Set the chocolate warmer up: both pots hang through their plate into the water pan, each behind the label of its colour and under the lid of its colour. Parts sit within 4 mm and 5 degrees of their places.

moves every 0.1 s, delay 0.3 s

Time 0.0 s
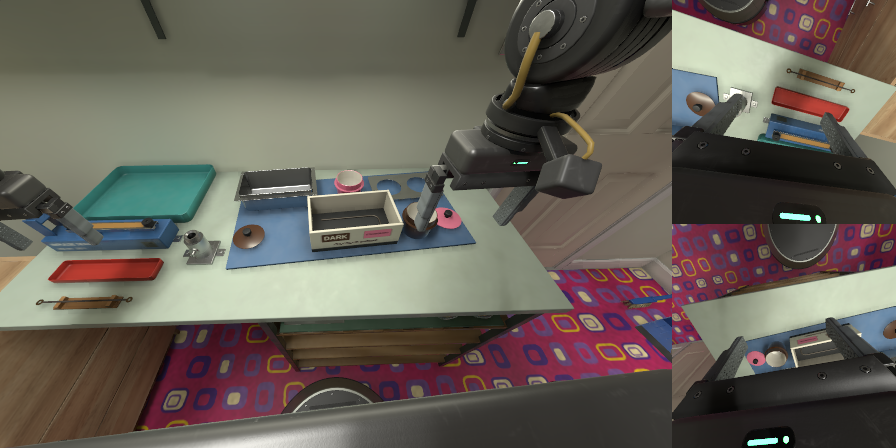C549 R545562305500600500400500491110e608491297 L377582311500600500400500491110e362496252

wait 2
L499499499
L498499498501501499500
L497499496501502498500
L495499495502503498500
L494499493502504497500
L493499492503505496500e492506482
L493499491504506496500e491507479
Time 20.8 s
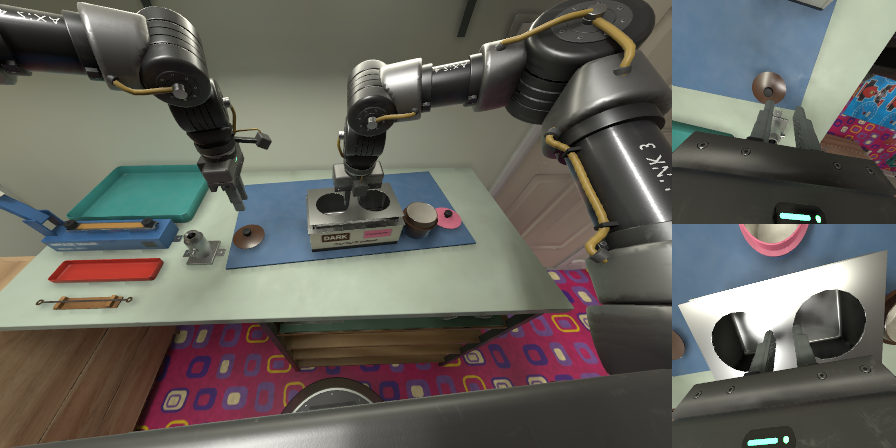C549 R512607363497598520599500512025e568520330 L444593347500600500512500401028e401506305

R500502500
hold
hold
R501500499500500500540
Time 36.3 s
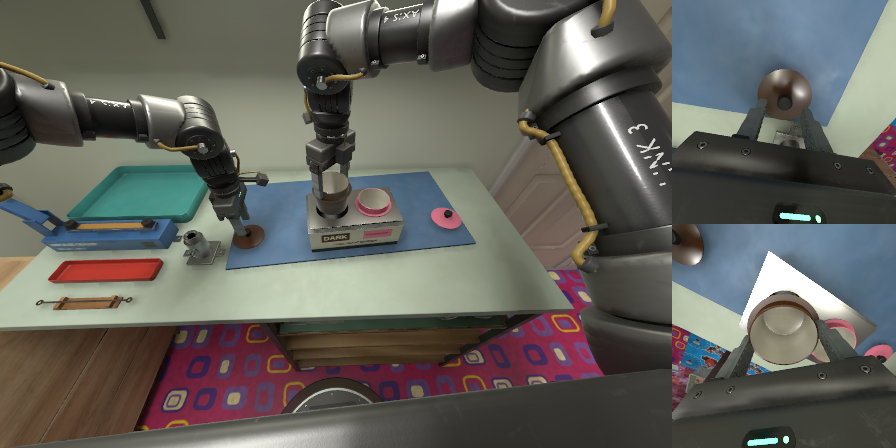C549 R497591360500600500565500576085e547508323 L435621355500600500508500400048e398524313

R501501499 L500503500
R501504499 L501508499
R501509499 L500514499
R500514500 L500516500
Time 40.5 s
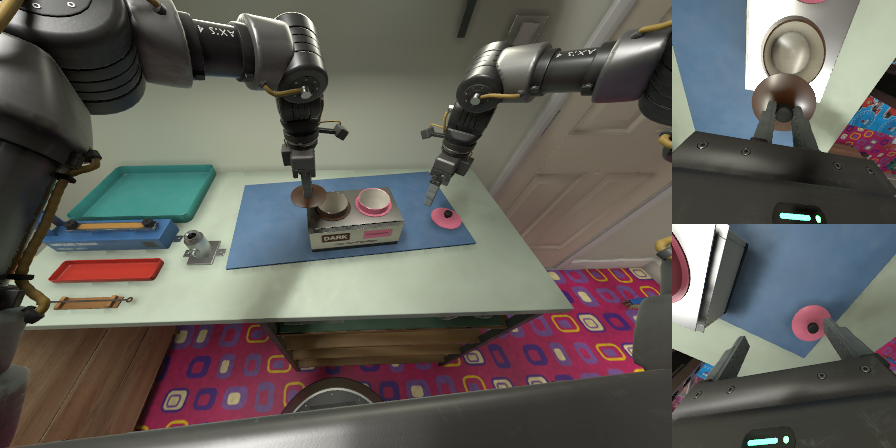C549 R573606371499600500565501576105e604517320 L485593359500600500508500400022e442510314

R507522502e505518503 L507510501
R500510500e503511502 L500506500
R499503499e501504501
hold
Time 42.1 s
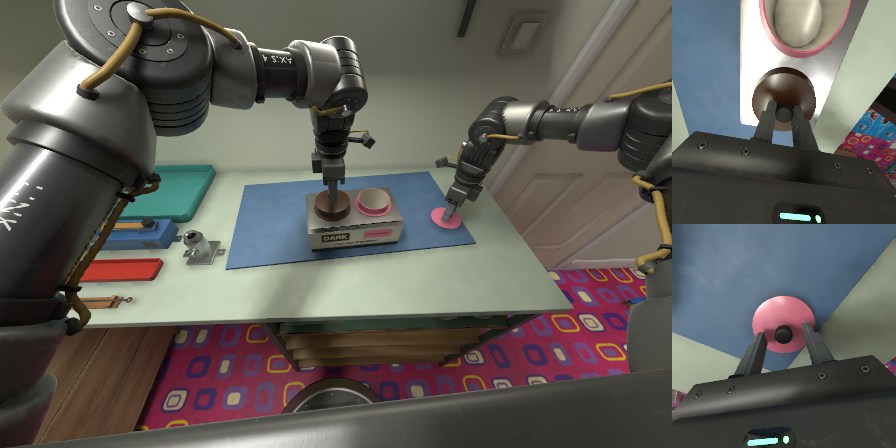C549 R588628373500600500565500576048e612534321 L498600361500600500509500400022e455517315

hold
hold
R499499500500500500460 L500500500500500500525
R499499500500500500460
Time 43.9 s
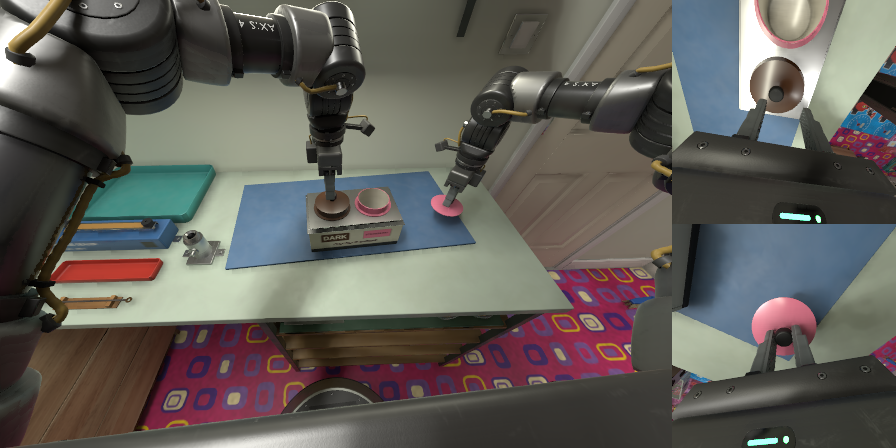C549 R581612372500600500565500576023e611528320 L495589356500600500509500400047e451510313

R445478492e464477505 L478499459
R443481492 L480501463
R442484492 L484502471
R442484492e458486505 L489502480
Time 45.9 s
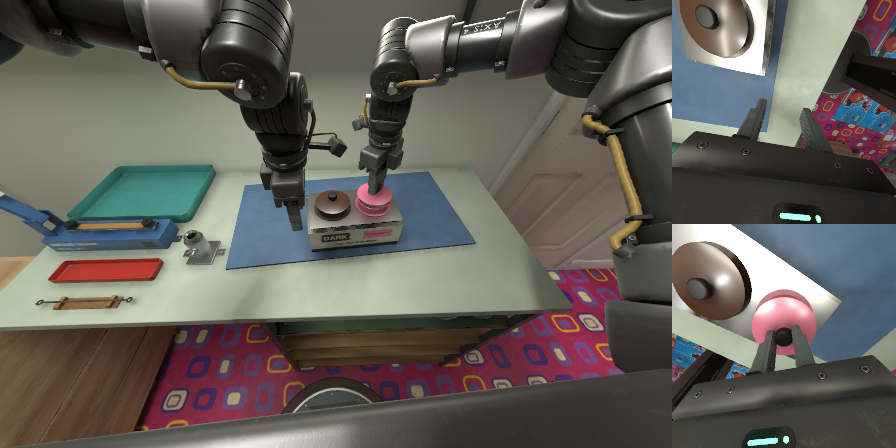C549 R526597364500600500565500576023e572510326 L480585329500600500509500400047e424499307

R500505499
hold
hold
R500500500
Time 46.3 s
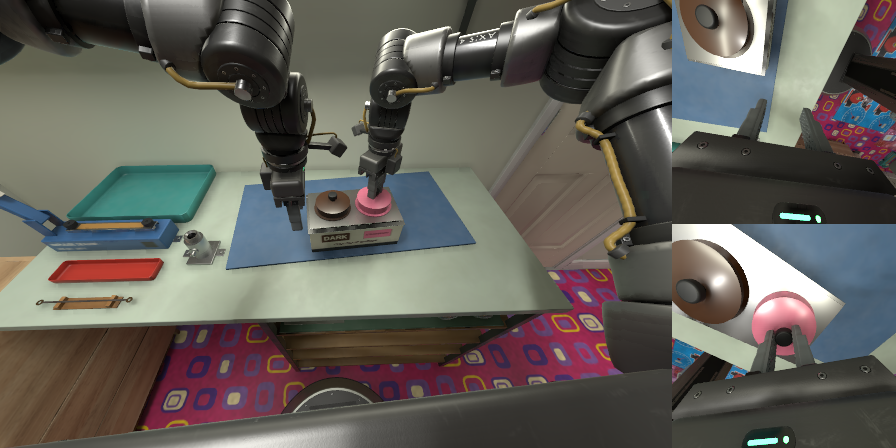C549 R526600364500600500565500576023e573512327 L480585329500600500509500400047e424499307

hold
R500500500
hold
R500500500500499500525
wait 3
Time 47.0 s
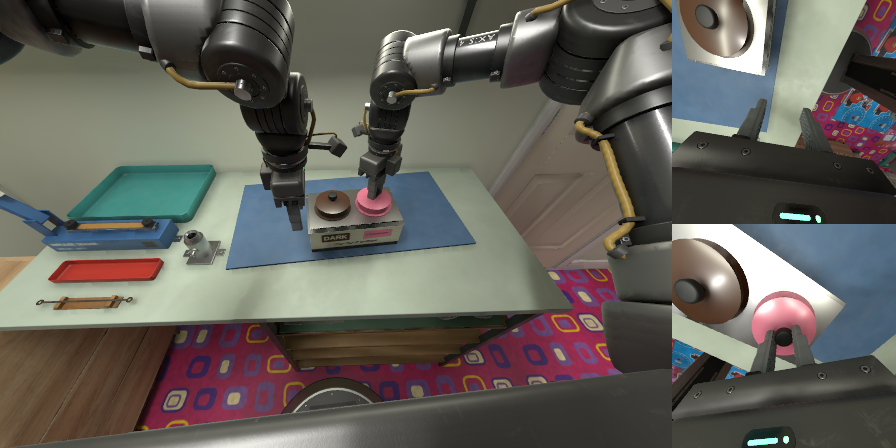C549 R526600364500600500565500576023e573513327 L480585329500600500509500400047e424499307

hold
hold
R500497499
R500492499
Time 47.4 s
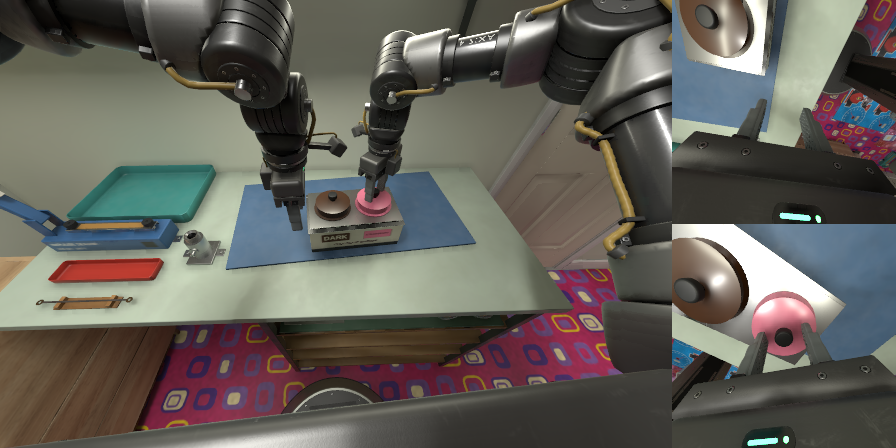C549 R526600364500600500564500577048e573512327 L480585329500600500509500400047e424499307

R504483500
R512473501
R526470502
R542474504
R553482505
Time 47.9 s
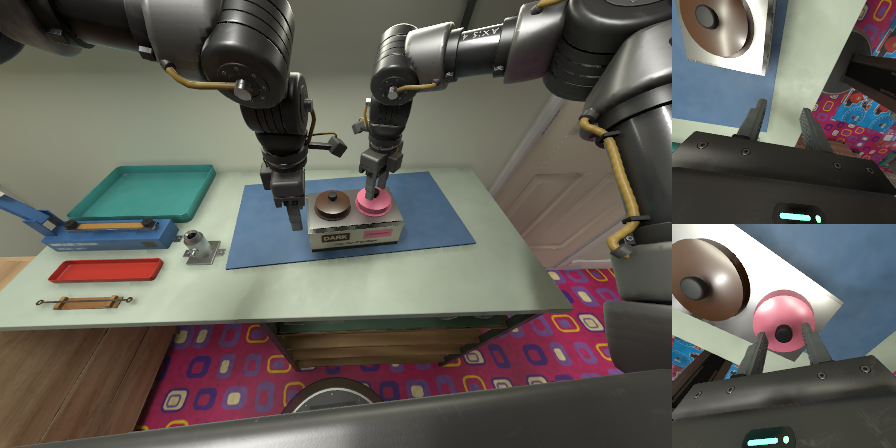C549 R526597364500600500564500577048e573511326 L480585329500600500509500400047e424499307

R556490505
R546494504
R532496503
R517498501
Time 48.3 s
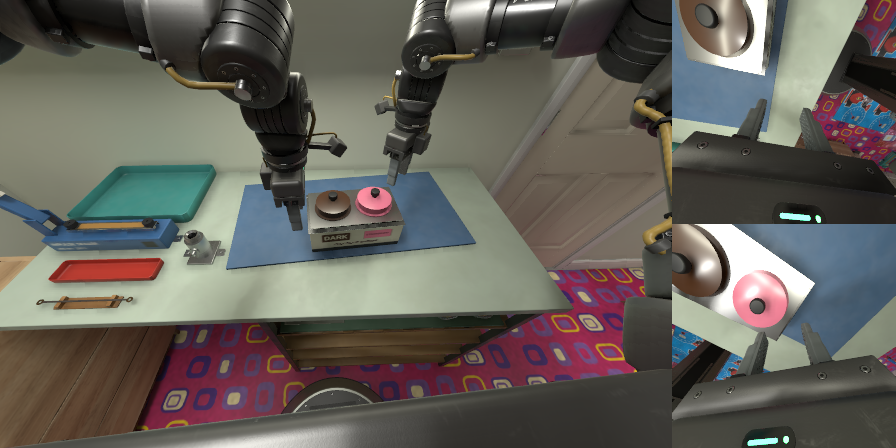C549 R541587366500600500564500577048e584505321 L480585329500600500509500400047e424499307

hold
hold
hold
hold
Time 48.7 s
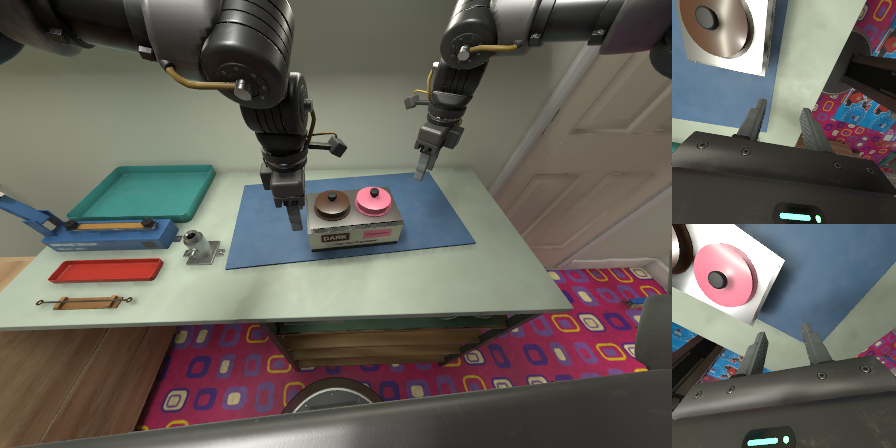C549 R555585367499600500564501577048e592504318 L480585329500600500509500400047e424499307

R500499500
hold
hold
R500500500
hold
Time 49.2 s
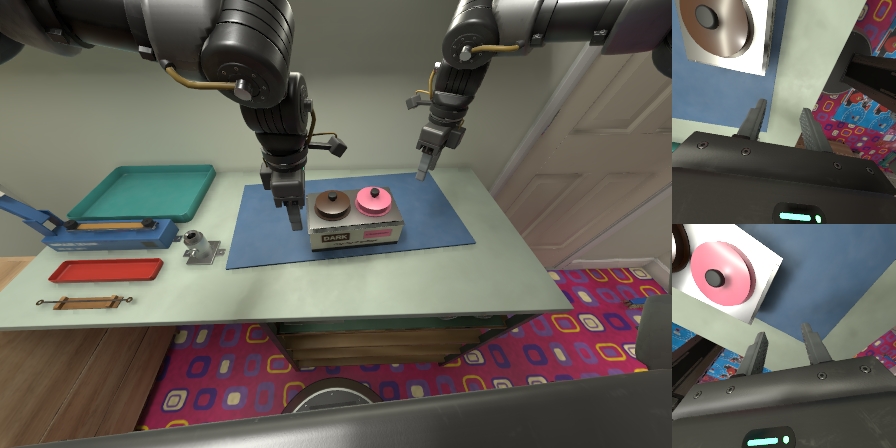C549 R556585367500600500564500577048e593504318 L480585329500600500509500400047e424499307

hold
hold
hold
hold
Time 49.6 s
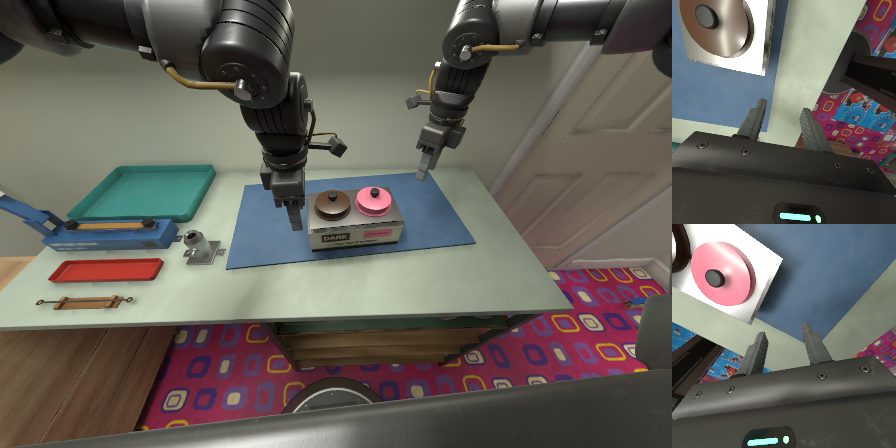C549 R556585367500600500564500577048e593504318 L480585329500600500509500400047e424499307

hold
hold
hold
hold
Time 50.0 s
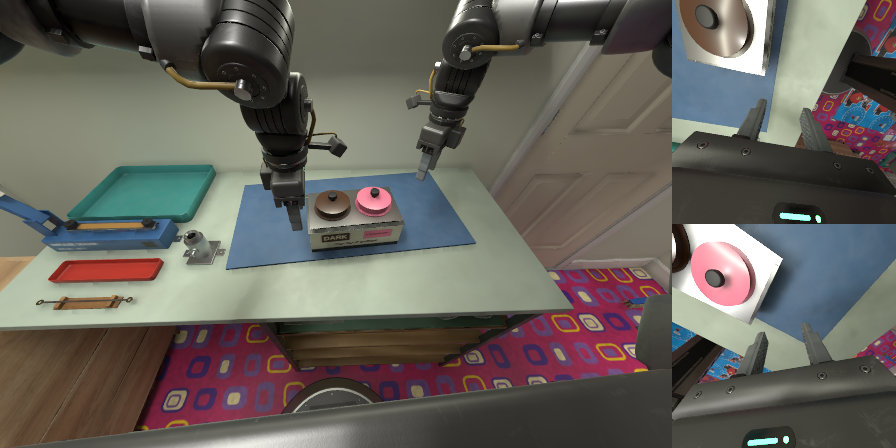C549 R556585367500600500564500577048e593504318 L480585329500600500509500400047e424499307

done
